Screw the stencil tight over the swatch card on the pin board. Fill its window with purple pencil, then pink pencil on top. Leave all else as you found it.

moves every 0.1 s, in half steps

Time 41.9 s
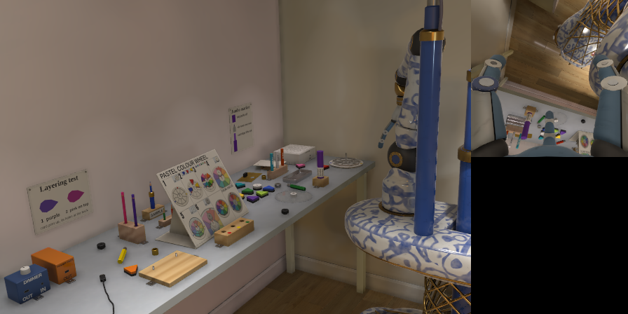C515 R648612679500600500433501426142t500418647i571541647m429541647e637519604

hold
R500494500
R500484500e500484500
R500470500e499466502
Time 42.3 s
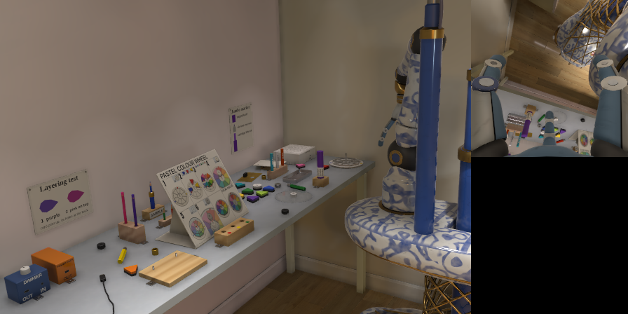C515 R648609679500600500433501426142t500418647i571541647m429541647e637518604

R500456500e500458500
R500448500e504460495
R500452500e501460496
R500458500e500460500
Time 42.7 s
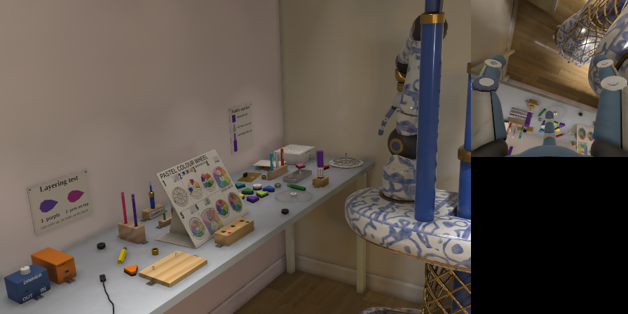C515 R648598679500600501433501426142t500418647i571541647m429541647e637509603

R500462500e499460502
R500462500e499460502
R500460500e499460502
R500462500e499460502
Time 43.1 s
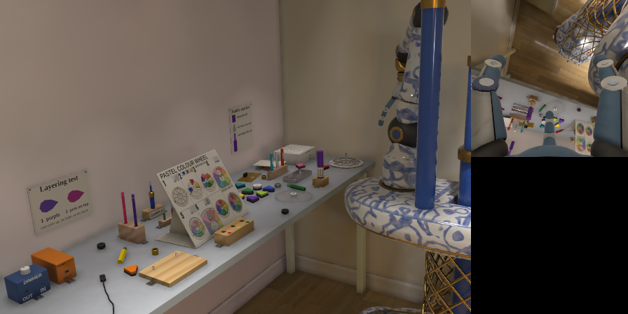C515 R648589679500600500433501426142t500418647i571541647m429541647e637500603

R500466500e497460503
R500478500e496464507
R500492500
hold
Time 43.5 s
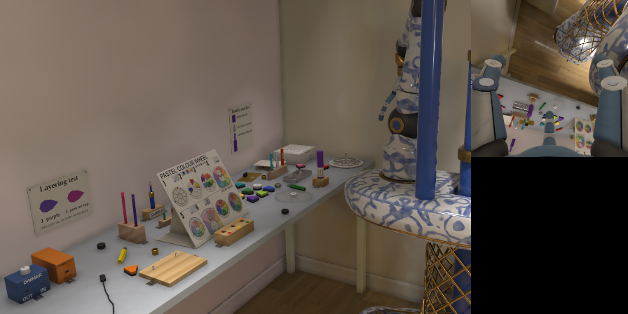C515 R648586679500600500433500426142t500418647i571541647m429541647e636493604

hold
hold
hold
B501500501
B505499505
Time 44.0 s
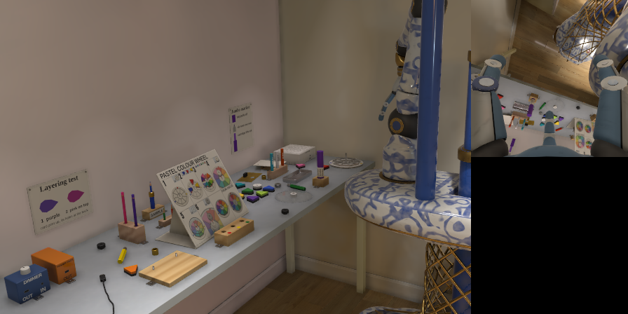C515 R648586679500600500433501426142t500418647i571541647m429541647e636493604

B512498511
B520496519
B528495526
B534494531
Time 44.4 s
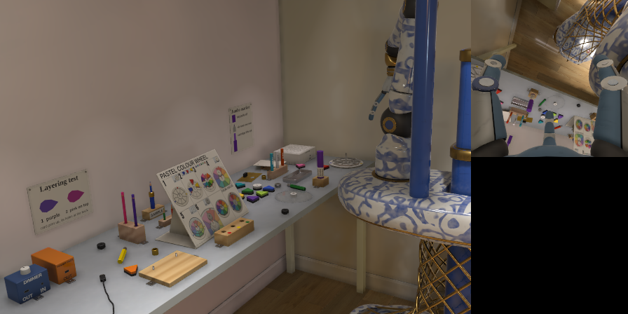C515 R638586686500600501437501422142t500418647i571541647m429541647e631493611

B539494536
B544493540
B547493543
B548493545
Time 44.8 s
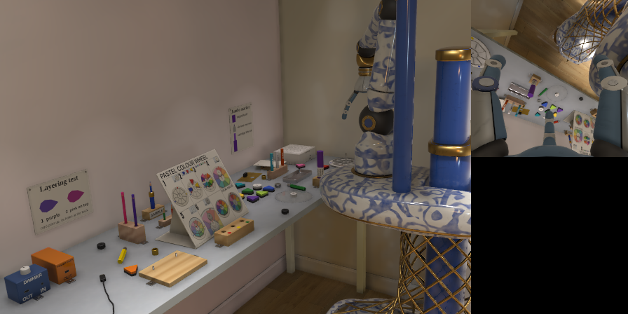C515 R615586700500600500447501415142t500418647i571541647m429541647e617493625

B549493546
B548492544
B546492542
B543493540
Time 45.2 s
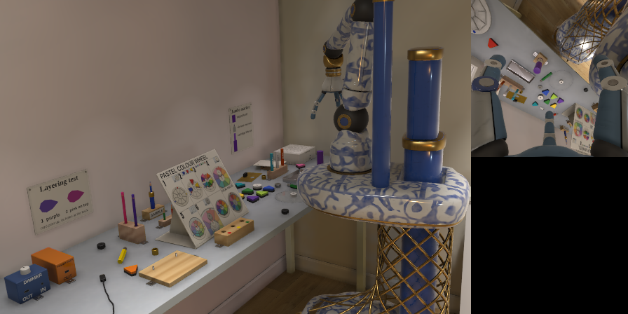C515 R587586713500600500459501409142t500418647i571541647m429541647e599493638

B539494536
B534495531
B527496525
B519496518
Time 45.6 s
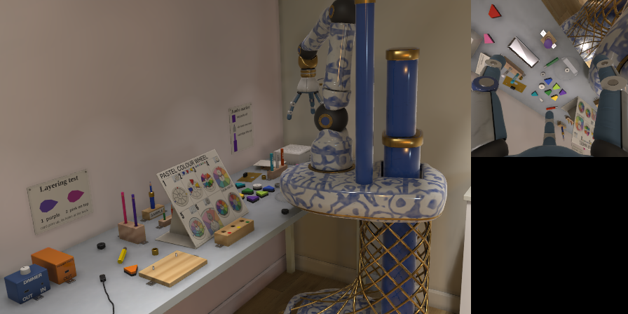C515 R565586719500600500468501405142t500418647i571541647m429541647e585493646

B512497512
hold
hold
hold
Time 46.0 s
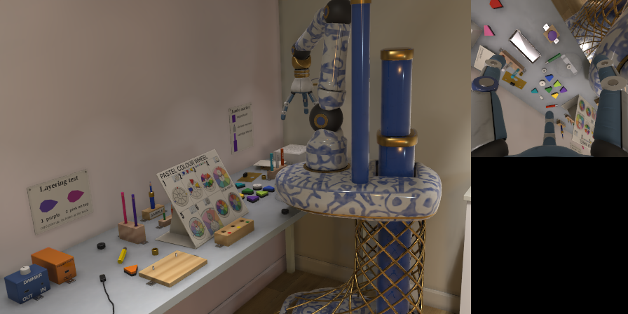C515 R561586720500600501470501405142t500418647i571541647m429541647e583493648

hold
hold
hold
R487514532500516500500t500503500i498499500m502499500
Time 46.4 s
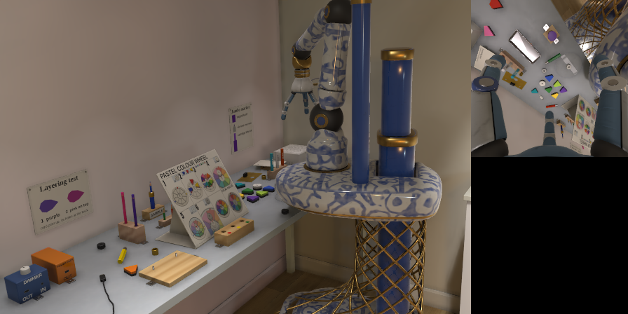C515 R561586720500600501470501405142t500418647i571541647m429541647e583493648

R474530566500532500500t500504501i495497502m505497502
R466538583500536500500t500516505i479488506m521488506
R465540588500538500500t500502500i498499500m502499500
R465540590503538500500t500511502i486492503m514492503
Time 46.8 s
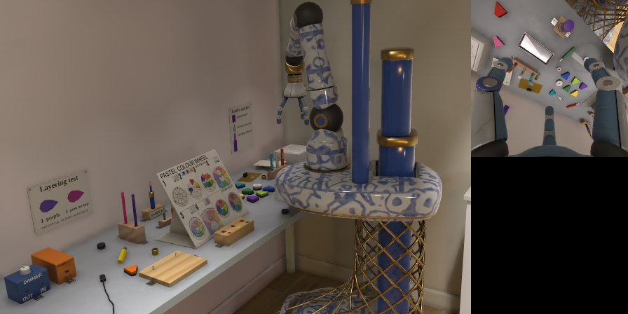C515 R555593737500600499446500416121t500429650i558534651m442534651e556495664

R464542592503536500500t500493497i509505496m491505496
R465542590501538501500t500503500i496497500m504497500
R465544590501538501500t500493497i509505496m491505496
R463546589503536500500
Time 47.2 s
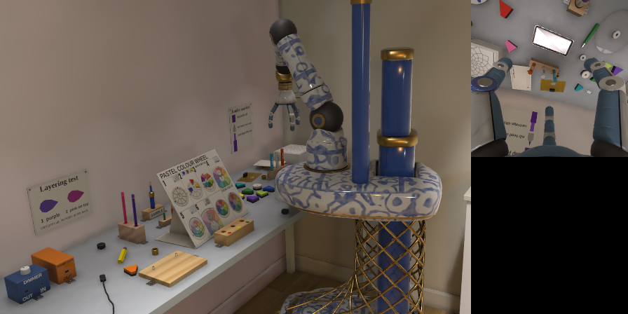C515 R547603757501600499425500434124t500428648i560534649m440534649e539507683

R465546588503538500500
R466548586501538501500
R469552586501536501500
R470556585501536501500
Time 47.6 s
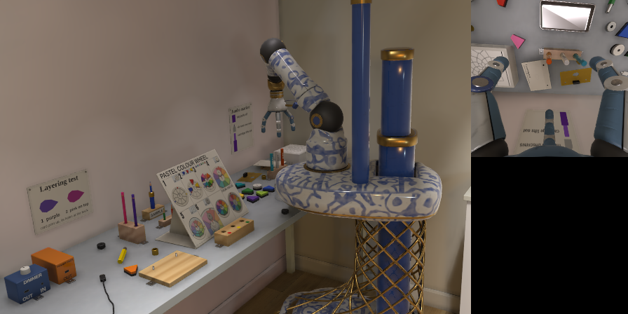C515 R540613776501600499409500458137t500423646i566538647m434538647e532524700

R473560582503538503500
R477564580504538501500e498594564
R480562574503534500500e506598558
R482554560501524501500
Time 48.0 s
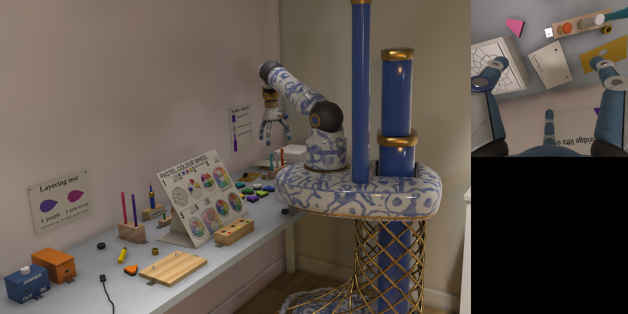C515 R534627794501600499401501484138t500423646i566538646m434538646e532545715

R489540544503512503500
R494522524
R497506509501502501500
hold
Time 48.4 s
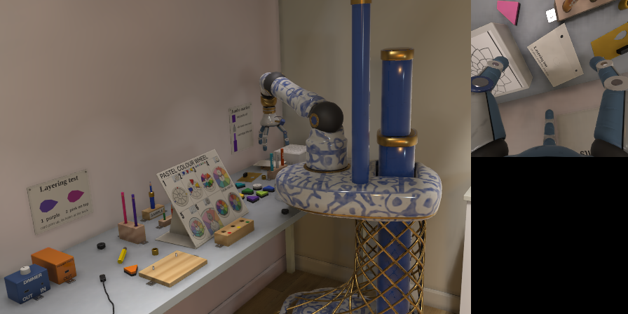C515 R533633800500600500401500490138t500423646i566538646m434538646e535554720

hold
hold
R497530497500502500500t500499500i501501500m499501500
R497560494500504500500t500497500i503502500m497502500
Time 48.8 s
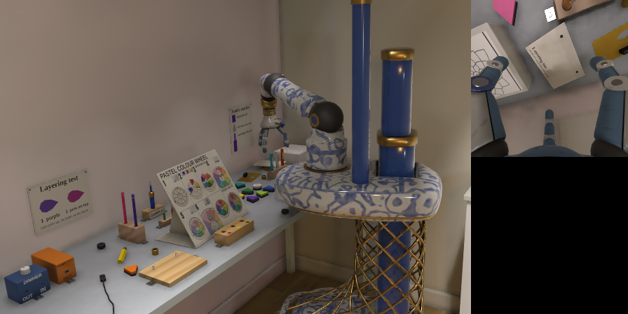C515 R532637799500600500400500491139t500422646i567539646m433539646e535555720

R497572497
R499570499
R500560497
R501546499
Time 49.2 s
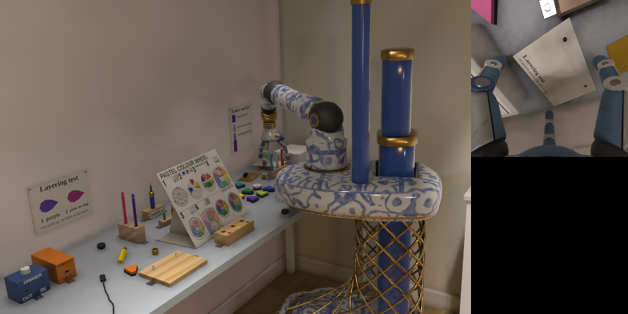C515 R532652799500600500400500492142t500420646i570540646m430540646e534563721

R500524500
R500508500
hold
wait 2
R499502499t500508500i495497500m505497500
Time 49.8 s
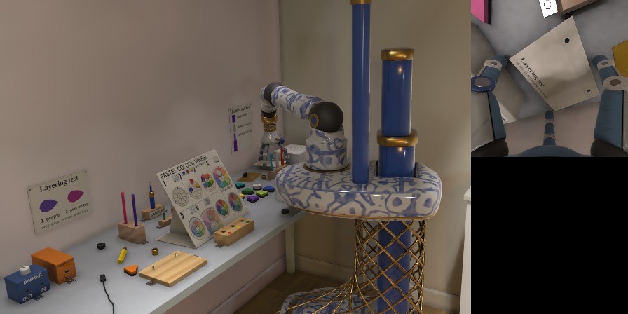C515 R532654799500600500400500492142t500420646i570540646m430540646e534565722

R499504499500498500500t500513500i490494500m510494500
Rt500513500i489494500m511494500
Rt500509500i491495500m509495500
Rt500497501i501501500m505498500
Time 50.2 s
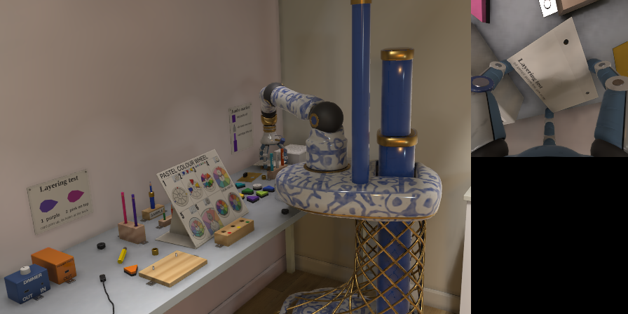C515 R532654799500600500400500491122t500432646i561536646m440534646e534565722

Rt500494501i497498501m502499501
Rt500496501i495497502m502500501
Rt500501500i493496501m504498501
hold
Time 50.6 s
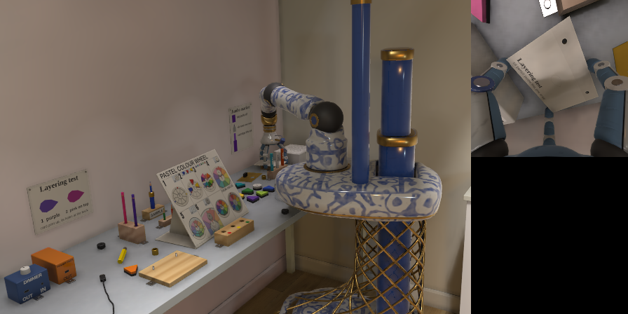C515 R532654799500600500400500491124t500428647i561535647m441533647e534565722

hold
hold
hold
R500488500
R501474499
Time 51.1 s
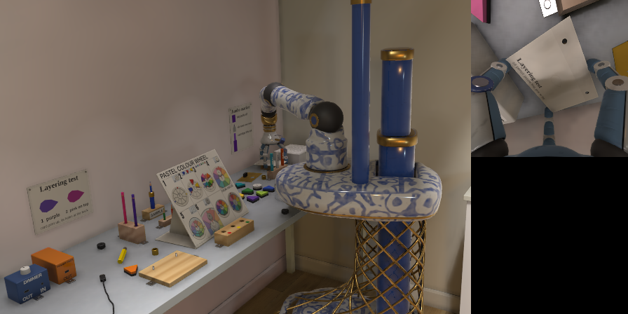C515 R532653799500600500400500491123t500428647i561534646m441532647e534564722

R500458497
R499440499e493470490
R500418500
R500402497
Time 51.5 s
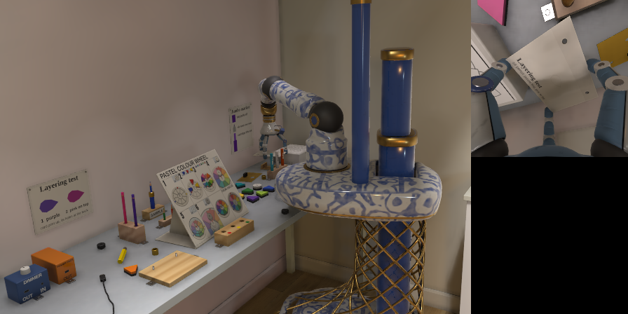C515 R532640799500600500400500491123t500428647i561534646m441532647e533557720

R496402477500506500500
R493414455500514500500
R489442427499518499500
R485470404499522499500e451424421
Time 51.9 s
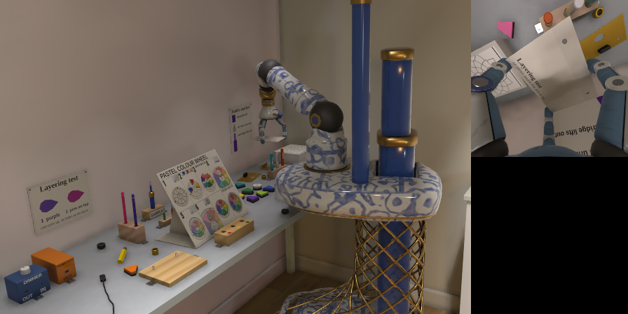C515 R530622789500600501400500500123t500428647i561534646m441532647e529539709

R484484394499524499500e453432415
R485488390499522499500e465436415
R486490392499522499500e476442415
R485490393499524499500e483448416
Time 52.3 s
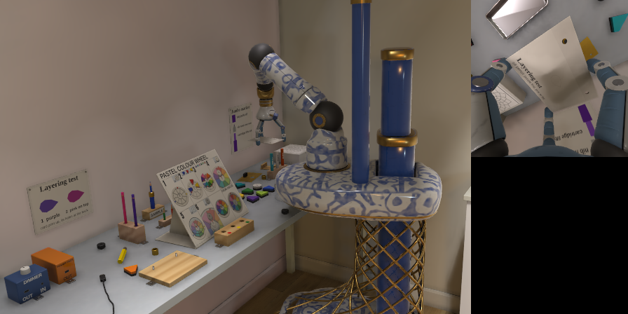C515 R527619765500600501401499517123t500428647i561534646m441532647e521524690

R485488393496522499500e490452417
R485488393496522499500e496454417
R485490393499522499500e501458414
R485490393499524499500e508460412
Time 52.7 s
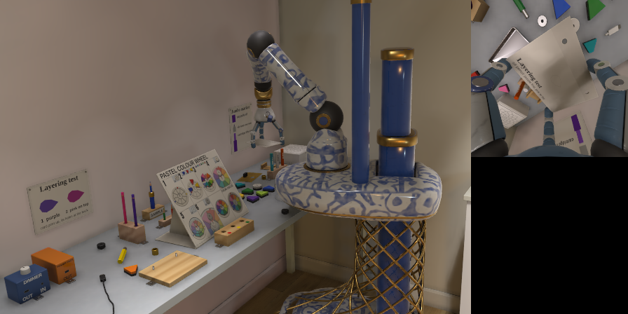C515 R523617742499600501406499534123t500428647i561534646m441532647e520513671

R485488393499524499500e515464413
R484490394499522499500e521468413
R484490394499522499500e528472414
R486490394499522499500e535474415
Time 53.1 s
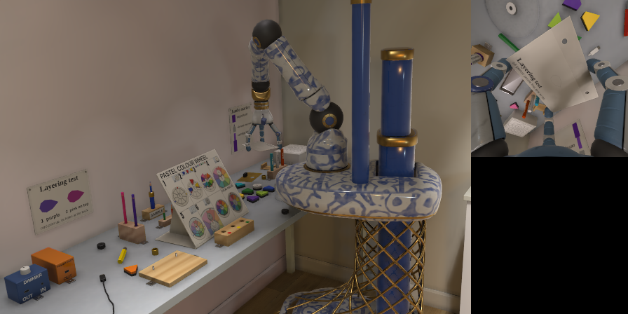C515 R520614718500600501413499550123t500428647i561534646m441532647e526505651

R485490393499522499500e539478414
R485490393499522499500e539486411
R485488393497522500500e538494407
R485488396497524500500
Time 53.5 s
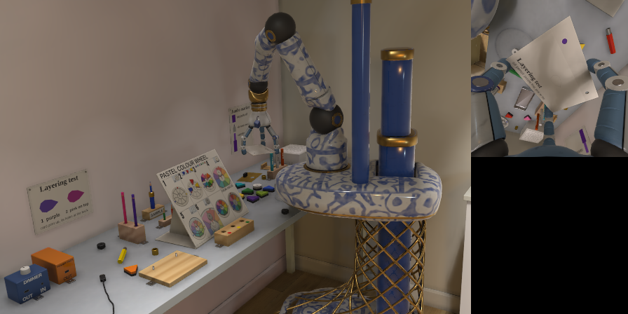C515 R516612695500600501423499564123t500428647i561534646m441532647e535502630

R484490394499524499500
R481492395500522500500
R479496396500522500500
R477498396497522500500e536544397
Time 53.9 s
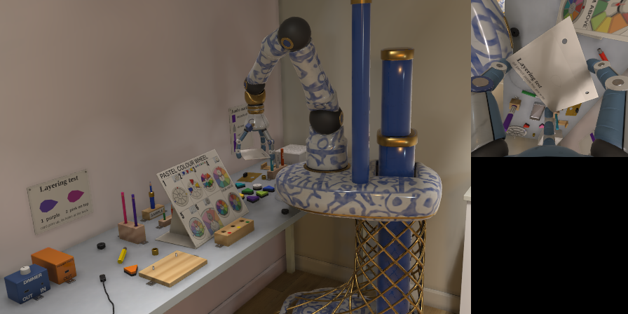C515 R512610671500600501435499576123t500428647i561534646m441532647e543507607

R475498395497522500500
R475498395499522501500
R475498398499522501500
R475498395497522500500
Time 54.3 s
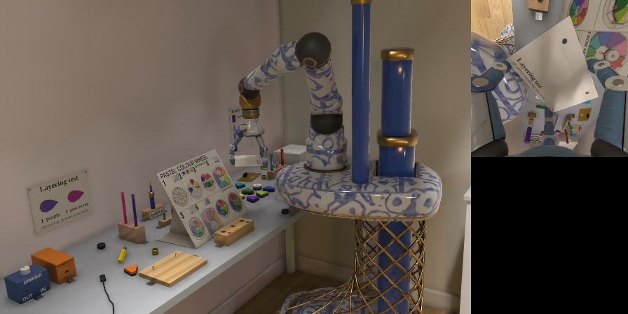C515 R507610648500600501450499586123t500428647i561534646m441532647e554519587

R472502395497522500500
R471504396499522501500
R465508399499522501500e531548461
R460514402497522500500e516548465
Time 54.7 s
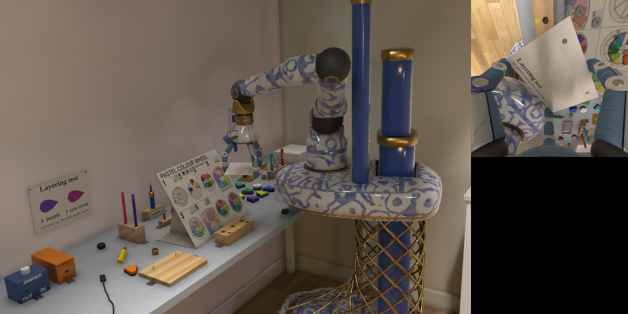C515 R501611625500600501465499594123t500428647i561534646m441532647e564529576

R456518401497522500500
R454520403499522501500
R454520403499522501500
R456522404497522500500e489542479
